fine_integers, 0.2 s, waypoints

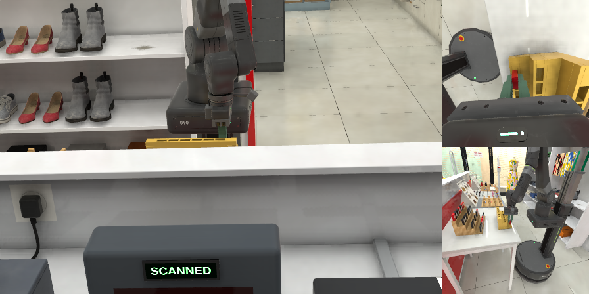R 391 74 50, 0 0 -100, 100 1 0, 11. Base. Camera 2020 252 751, -91 -10 -40, -9 99 -5
39053,7391,5020,22055,22351,4,1096,0,0,0

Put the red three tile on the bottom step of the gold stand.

39041,7389,5034,22060,22352,4,2596,11,6,-7
